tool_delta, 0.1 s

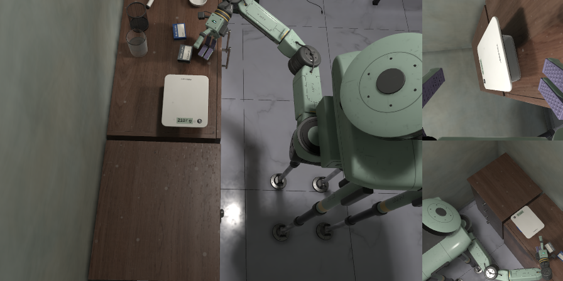R 1 1186 817, -52 37 -77, 21 93 31, 120. Camera 1322, 4 93 36, 100 -4 0

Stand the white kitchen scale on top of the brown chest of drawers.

R497511518512500500460
